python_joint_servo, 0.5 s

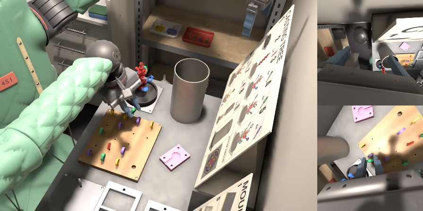R joints 112 22 -94 129 -92 77 -59, 529 111 90, 32 17 -93, -17 -96 -23, 22. L joints 145 54 -124 94 120 -100 34, 721 415 321, 0 0 -100, 0 -100 0, 110. Torso joints 461. Camera 950 -413 899, -35 55 -76, 81 58 5
right.servo_j([1.961, 0.391, -1.632, 2.259, -1.611, 1.344, -1.027])
right.gripper.move(0.022)
left.servo_j([2.523, 0.934, -2.171, 1.648, 2.099, -1.742, 0.594])
left.gripper.move(0.110)
torso.move(0.461)

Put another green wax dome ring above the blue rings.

right.servo_j([1.924, 0.330, -1.546, 2.143, -1.300, 1.279, -0.280])
right.gripper.move(0.021)
